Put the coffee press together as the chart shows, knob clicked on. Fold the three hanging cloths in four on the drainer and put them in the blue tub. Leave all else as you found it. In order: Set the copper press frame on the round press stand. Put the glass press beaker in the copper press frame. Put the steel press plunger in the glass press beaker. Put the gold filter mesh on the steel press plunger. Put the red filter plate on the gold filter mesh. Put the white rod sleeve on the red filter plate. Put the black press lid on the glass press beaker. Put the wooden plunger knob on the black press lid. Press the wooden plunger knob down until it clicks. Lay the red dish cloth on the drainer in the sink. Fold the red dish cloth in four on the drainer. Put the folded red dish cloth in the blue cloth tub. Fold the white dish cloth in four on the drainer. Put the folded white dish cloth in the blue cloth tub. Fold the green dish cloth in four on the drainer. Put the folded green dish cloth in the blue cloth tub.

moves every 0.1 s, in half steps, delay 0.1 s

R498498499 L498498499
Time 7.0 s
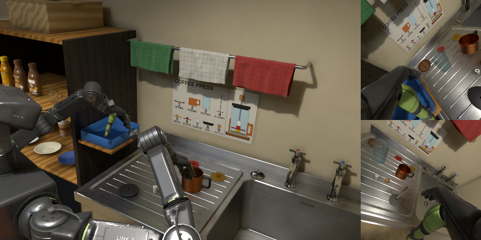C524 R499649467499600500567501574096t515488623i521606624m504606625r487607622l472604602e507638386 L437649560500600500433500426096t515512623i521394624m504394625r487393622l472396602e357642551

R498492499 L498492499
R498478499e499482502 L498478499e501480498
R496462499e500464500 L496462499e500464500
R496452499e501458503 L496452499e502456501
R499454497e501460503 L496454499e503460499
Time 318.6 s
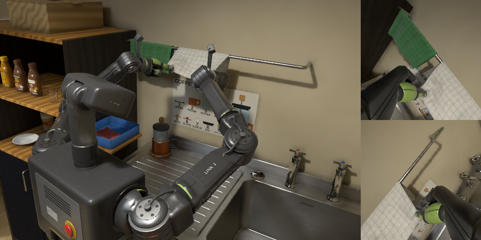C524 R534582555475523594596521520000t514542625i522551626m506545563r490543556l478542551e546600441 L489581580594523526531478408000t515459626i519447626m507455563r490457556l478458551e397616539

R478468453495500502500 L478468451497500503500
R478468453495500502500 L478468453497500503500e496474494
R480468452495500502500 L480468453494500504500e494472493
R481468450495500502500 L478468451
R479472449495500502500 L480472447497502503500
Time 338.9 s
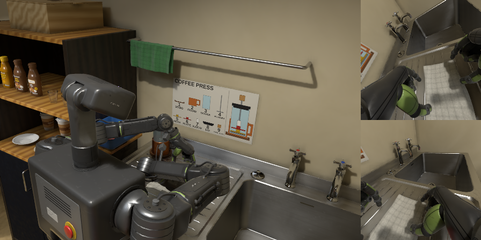C524 R511693520525575561591502459042t515507625i515586625m506543575r490540566l479539560e533640456 L510688551492600495401493510042t515493624i515414626m507457574r490460566l478461559e418644537

R464522531501500496500e452532518 L500536504498530493500
R469522531 L501534503500528494500
R475518525501502498500 L499528502500524496500
R479514520 L500522500500520496500
R483512515 L500518500500516496500
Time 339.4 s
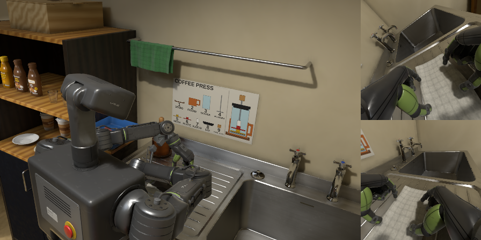C524 R502699529528575560591499458042t515507625i515586625m506543575r490540566l479539560e518648462 L510698553498600495407500537042t515493624i515414626m507457574r490460566l478461559e424650534

R487506510e480516503 L501512498501512498500
R494502504 L501504498
hold
hold
L499496497
hold
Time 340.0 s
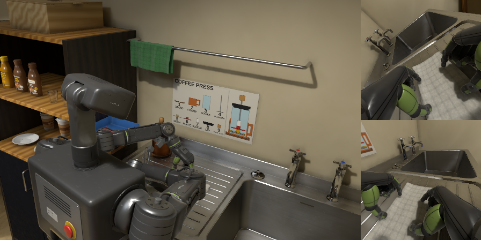C524 R500701531528575560591500458042t515507625i515586625m506543575r490540566l479539560e515650462 L510700553498600495409500542042t515493624i515414626m507457574r490460566l478461559e426651533

hold
R501498496
L501496496
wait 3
R503506497t500498500i500502500 L500506496t500502500i500498500
R504516495501498498500 L501516496500498500500
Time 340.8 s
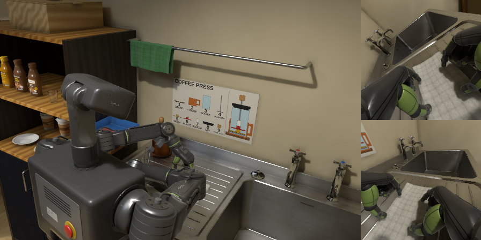C524 R500701531528574561591500458042t515507625i515586625m506543575r490540566l479539560e516650462 L511700553498600495409500542043t515493624i515414626m507457574r490460566l478461559e426650533

R506518496501496498500i500502500 L501520496
R504516495e503520493 L501518496500498500500
R503512497e499526491 L501512496
R501510496500498500500e501518492 L501508498500498500500
Re502508494 L499504497
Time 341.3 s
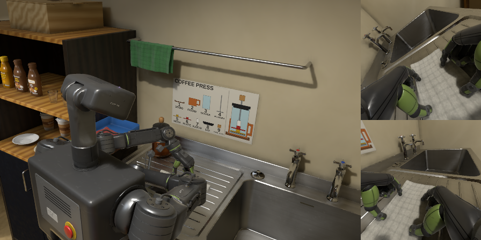C524 R501705531527574561592499460045t517505625i515588625m506543575r490540566l479539560e516654460 L511705553498600495408501540046t515495624i515412626m507457574r490460566l478461559e427653532

L499504497
Rt497500499
Rt496500499
Rt497504500i500495500 Lt500494501i500504500
Rt498506500
Ri500495500 Li500505500
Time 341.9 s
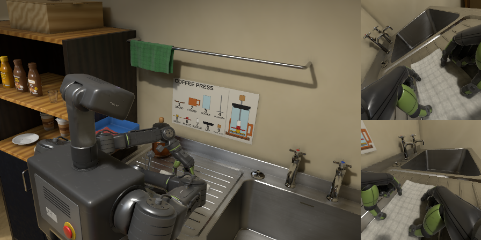C524 R501705531527574562592499460045t517505624i515588625m506543575r490540566l479539560e516655460 L511705553498600495408501540045t515495624i515412626m507457574r490460566l478461559e427653532

Rt498505500i500495500 Lt500496500i500505500
Rt498505500 Li500505500
Ri499495500 Li500505500
Rt497504500i499495500 Lt500497500i500505500
Rt497504500i499495500 Lt500496500i500505500
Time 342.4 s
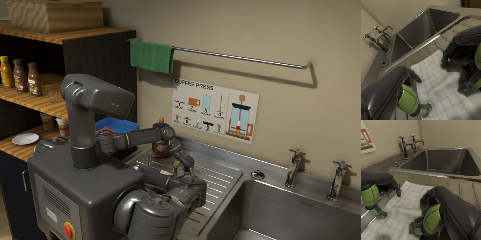C524 R501705531527574562592499461036t517512624i516581625m506543575r490540566l479539560e516655460 L511705553498600495408500540038t515491624i515420625m507457574r490460566l478461559e427653532

Rt498504500i500495500 Lt500496500i500505500
Rt498504500i500495500 Lt500496500i500505500
Rt498504500i500495500 Lt500495500i500505500
Rt498504500i500495500 Li500505500
Rt498504500i500495500 Lt500495500i500505500
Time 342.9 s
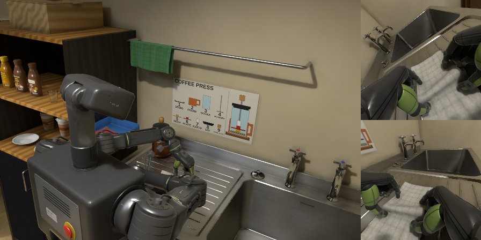C524 R501705531527574562592499461030t517515624i516576626m506543575r490540566l479539560e516655460 L511705553498600495408501540032t515488624i515426626m507457574r490460566l478461559e427653532

Rt498499500i499495500 Lt500495500i500506500
Ri499494500 Lt500495500i500506500
Ri499494500 Lt500495500i500506500
R501504498499500502500i500493500 Lt500495500i500506500
Ri500492499 Lt500495500i500506500
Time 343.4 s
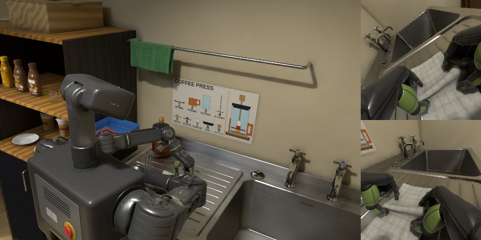C524 R502705531528574562592499460026t517515625i516570626m506543575r490540566l479539560e516655460 L511705553498600495408501540022t515482624i515434626m507457574r490460566l478461559e427653532

Ri500492499 Lt501495500i501506500
Ri500493500 Lt501495500i501506500
Ri500495500 Lt500494500i501506500
Ri500494500 Lt500494500i501506500
Ri500493500 Lt500494500i501506500
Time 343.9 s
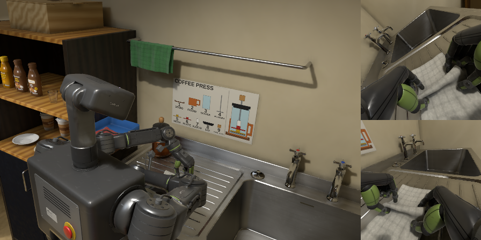C524 R502705531527574562592499460022t517515625i516561626m506543575r490540566l479539560e516655460 L511705553499600495408501540011t515475625i516443626m507457574r490460566l478461559e427653532

Ri500493500 Lt500494500i501506499
Ri501492499 Lt500494500i501507498
Ri501491498 Lt500494500
Rt498506499m500500499 Lt500494500
Rt498513498i501490496m500500497r500500498l500501498 Lt500493500
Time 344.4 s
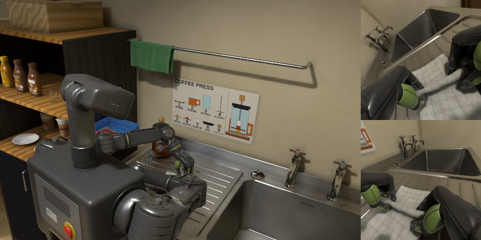C524 R501706531527574562592500460015t518516624i517549625m506543575r490540566l479539560e516655460 L511705553498600495408501540000t515468625i517451625m507457574r490460566l478461559e427653532

Rt499519497i503486494r500500497l500500497 Lt500498499
Rt499517497i503487494m500500497r500500497l501500497
Rt499513497i502490495m500500497r500500497l501500497 Lt500492498
Rt498515497i502488494m500500497r500500497 Lt501485496i501509496m500500497r500500498l500499498
Rm500500497r500500497l500500498 Lt502479494i503515494r500500497l501500497
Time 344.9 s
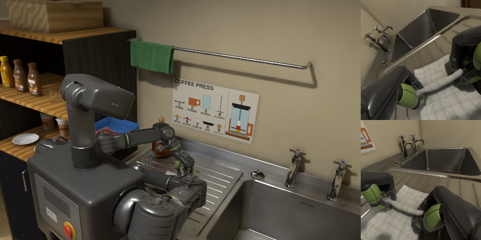C524 R501706531527574562592500461001t518526623i518542622m506543570r490540562l479539556e516655460 L511705553498600495408500540000t515467625i517450625m507457574r490460566l478461559e427653532

Rt499516496m500500497r500500497l500500498 Lt502479493i503516493m500500497r500500497l501499497
Rt499517496m500500497l500501498 Lm500500497r500500497l501499498
Rm500500497r500501497l500501498 Lm500500497r500500497l500500498
Rm500500497 Lm500500497r500500497l500500498
Rm500501498l500501499 Lm500500497r500500497l500500498
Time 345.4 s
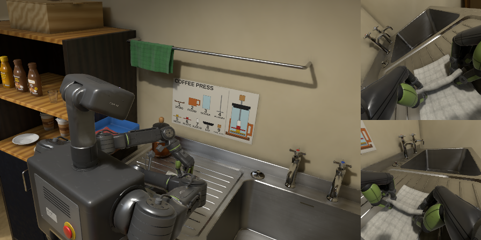C524 R501706531527574562592500461000t518528624i519543623m506543565r490541558l479540552e516655460 L511705553498600495408501540000t515465625i517450625m507456569r490460561l479460555e427653532

Rr499501499l500501499 Lm500500497r500499497l500499498
Rm500501499 Lm500500497l500499498
Rm500501499r500501499l500501499 Lm500500497r500499498l500499498
Rr500502499 Lm500499498
Lr499499499l500499499
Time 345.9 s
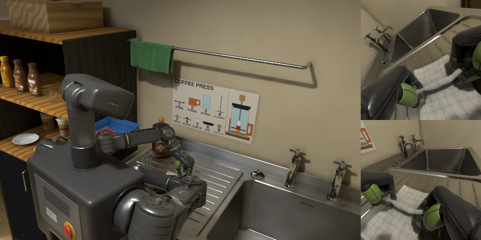C524 R501706531527574562592500461001t518528624i519543623m506545563r490542556l478542551e516655460 L511705553498600495408501540000t515465625i517450625m507456564r490459557l478459552e427653532

Lm500499499
Lr499498499
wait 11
R501494496 L499498497
R503486497 L501490496
R503476497t499514496i502489494 L501478496502500501500
R502468494501500503500t498509498i500494497 L501468496
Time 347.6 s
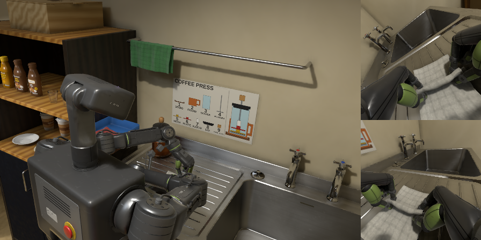C524 R502704531527574561592500460001t517528624i518544623m506545562r490543556l478542551e517653460 L512704553498600495408500540000t515465625i517450625m507455563r489457556l478458551e427652533

R500464494t498507498i500495498 L500462496
R502460494i501495498m500500501l500500501 L502458494501500503500e504474506
R504454495t499506499r500500501 L504454495
R507450494501498503500 L504450495499498502500
R508448495501496503500 L504448495499496502500
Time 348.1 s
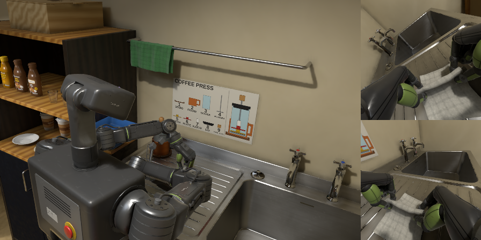C524 R502693530526574562592501461001t516528624i518544623m506545563r490543556l478542551e522648461 L512693553497600495408499540000t515465625i517450625m507455563r489457556l478458551e427646535

R509448493498496499500l501499500 L506446496499494502500
R514450492498494499500e522454500 L504450495497492501500
R515454495497490501500e527452496 L504454495497492501500
R515466495497486501500 L501466496498488499500
R515480495496484500500 L501478496498484499500
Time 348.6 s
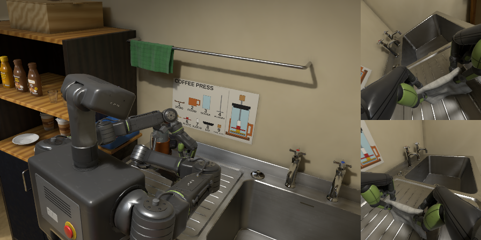C524 R506681529520576562595501467001t516528624i518544623m506545563r490543557l478541551e529637459 L513680553496600493406498533000t515465625i517450625m507455563r489457556l478458551e426641536

R515486495496484500500 L499488497496482500500
R515490495496482500500e530474484 L500492496496482500500
R517492496496482499500e527468485 L500492496496482499500
R517492494496482499500e525470484 L500492496496482499500
R517492494496482500500e529466481 L500494496498482499500
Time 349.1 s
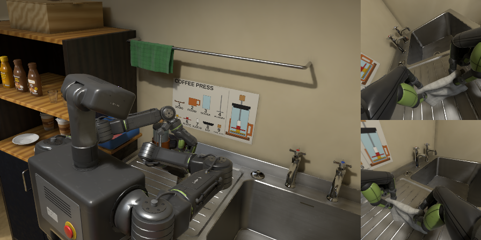C524 R509678529511578562599500483001t516528624i518544623m506545563r490543557l478541551e536630455 L513678553498599489401500516000t515465625i517450625m507455563r489457556l478458551e422640537

R517490494496482500500e524462482 L500494496497482501500
R517492494496482500500e525474480 L499492497496484500500
R517490496497482501500e526484478 L501488498496484499500
R517494496496484500500e527490476 L500496496498482499500
R517492496496482499500 L500494496498482499500
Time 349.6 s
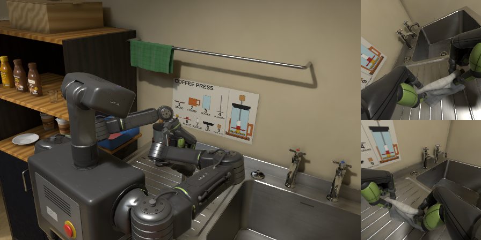C524 R513677528501580560600500499001t516528624i518544623m506545563r490543557l478541551e542624450 L513676552500599486400500502000t514464625i517450625m507455563r489457556l478458551e420640537

R515492495496482499500 L499490497496482499500
R517492496496482500500 L500492496496482500500
R517496496496482500500 L500496496496482500500
R516496498498482499500 L500496496496482499500
R516496498499482497500 L498498495499484497500
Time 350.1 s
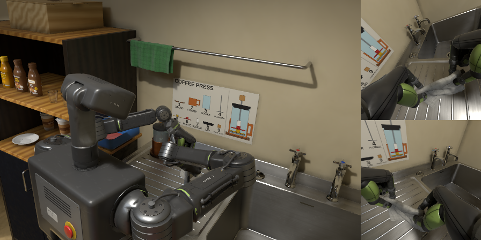C524 R518676528490583555598500517001t516528624i518544623m506545563r490543557l478541551e550621442 L514675552503598483402500482000t514464625i517450625m507455563r489457556l478458551e416640538

R516498498497482497500 L498500495499482497500
R515500499497482497500 L498500493497482497500e489496502
R515500499499484497500 L498500493497482497500
R515500499500484496500 L498498495500482496500
R514500501500482496500 L498502493499482497500
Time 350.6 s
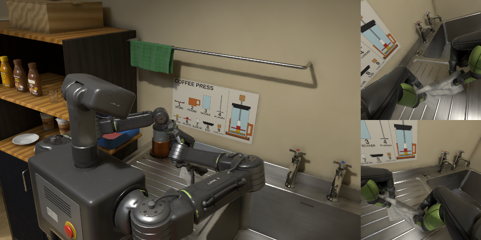C524 R521676528484584551595498532001t516528624i518544623m506545563r490543557l478541551e553620438 L513676551509598482405502467000t514464625i517450625m507455563r489457556l478458551e413640538

R513500501499482497500 L498502495497484497500
R513502499497482497500 L496502494498484495500
R510504497497482497500 L495504492500482496500
R504508495499484497500 L492508488499482497500
R495516490500486494500 L483518483500486496500
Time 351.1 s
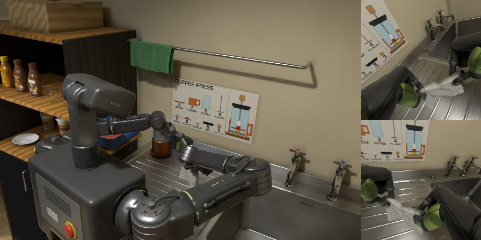C524 R525677528478586546587495549001t516528624i518544623m506545563r490543557l478541551e557620432 L513677550516597482413505451000t514464624i517450625m507455563r489457556l478458551e408642538

R488524482503488493500 L474526479500488494500
R478530479502490494500 L469530475500490494500
R473530476502494494500 L468530472503494493500
R471530476503494493500 L466532472503496493500
R471532476503494493500 L465532474502496494500
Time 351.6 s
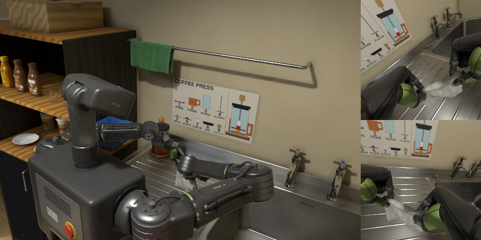C524 R520685524479587545581489557001t516528624i518544623m506545563r490543557l478541551e558625432 L505685544523596485419511443000t514464624i517450625m507455563r489457556l478458551e397647537

R471532476505496493500 L467532474504496495500
R470534473505498493500 L468532472505496493500
R468532472505500493500 L466530472505498493500
R467530474507498494500e486520518 L466530472505500493500e462512487
R467528474505498493500e478484534 L470528473505500493500e466510487
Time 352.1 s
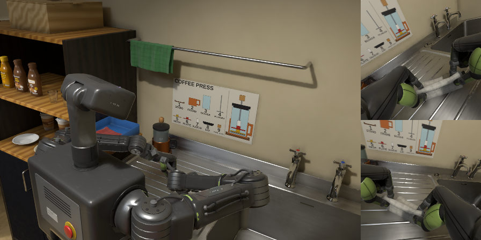C524 R513693518484586548579482559001t516528624i518544623m506545563r490543557l478541551e556632434 L497693538529595490421518441000t514464624i517450625m507455563r489457556l478458551e388652534

R470524478504500495500e463444552 L473524476504500495500
R474520479504500495500e454434557 L475520477502500494500
R479518481t499508498i501494498e450448551 L478518481502500494500
R481516482501500496500t499507498i501495498e459466540 L481516482503500497500
R487510484501500496500e464478531 L487510484503500497500
